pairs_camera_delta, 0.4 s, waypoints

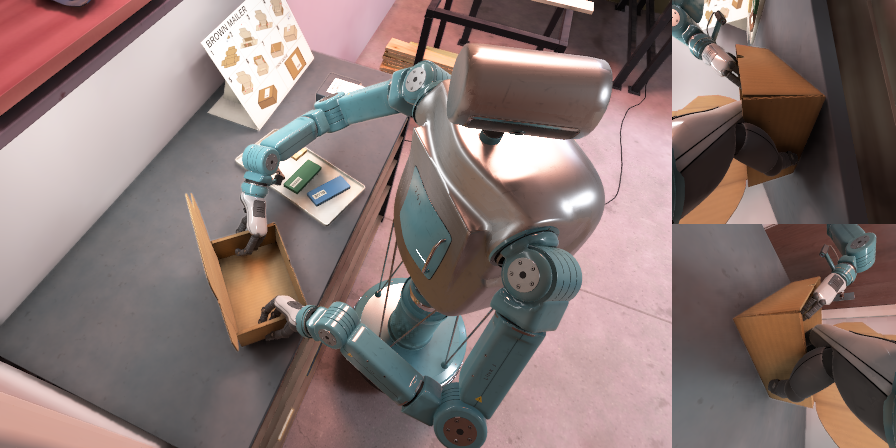R -241 51 1058, -59 63 51, 40 77 -50, 22, tips 15 29 124, 21 65 126, 4 65 125. L -155 242 954, -63 64 44, 42 76 -50, 4, tips 14 -33 124, 20 -51 125, 5 -52 124. Base. Camera 957, 5 -55 -83

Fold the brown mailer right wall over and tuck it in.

R: position x=+27 y=-45 z=-33 rotation rx=-2.2 ry=+2.0 rz=+1.8 grip=+20 thumb thumb_x=+1 thumb_y=-8 thumb_z=+0 index index_x=+0 index_y=+8 index_z=+0 middle middle_x=+0 middle_y=+8 middle_z=+0 | L: position x=+0 y=+3 z=+3 rotation rx=-0.3 ry=-0.1 rz=+0.2 grip=-4 thumb thumb_x=+3 thumb_y=-26 thumb_z=-10 index index_x=-1 index_y=+18 index_z=-9 middle middle_x=+0 middle_y=+7 middle_z=-3 | base forward=+0 left=+0 turn_left=+0.0
